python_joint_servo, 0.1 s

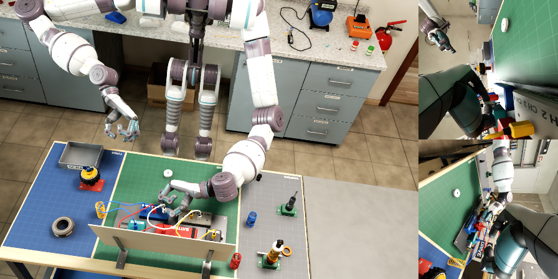R joints 53 75 -64 136 21 -31 -14, 571 -216 206, 81 -11 -58, 14 99 1, 12, tips 24 36 133, 26 81 135, 9 54 93. L joints 46 21 -32 78 94 -66 -132, 766 -12 83, 61 -58 -54, 64 76 -9, 0, tips 25 -42 133, 27 -69 136, 9 -56 79. Torso joints 548. Base. Camera 1475 116 1293, -67 0 -74, -10 99 10
right.servo_j([0.919, 1.311, -1.113, 2.368, 0.372, -0.541, -0.245])
right.gripper.move(0.012)
right.move_thumb(0.024, 0.036, 0.133)
right.move_index(0.026, 0.081, 0.135)
right.move_middle(0.009, 0.054, 0.093)
left.servo_j([0.810, 0.364, -0.559, 1.364, 1.648, -1.148, -2.307])
left.gripper.move(0.000)
left.move_thumb(0.025, -0.042, 0.133)
left.move_index(0.027, -0.069, 0.136)
left.move_middle(0.009, -0.056, 0.079)
torso.move(0.548)
base.move(0.000, 0.000, 0.000)

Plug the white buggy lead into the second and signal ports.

right.servo_j([0.919, 1.311, -1.112, 2.369, 0.372, -0.542, -0.245])
right.move_thumb(0.024, 0.035, 0.133)
left.servo_j([0.812, 0.366, -0.565, 1.368, 1.639, -1.146, -2.300])
left.move_thumb(0.026, -0.046, 0.132)
left.move_index(0.028, -0.065, 0.134)
left.move_middle(0.009, -0.056, 0.080)
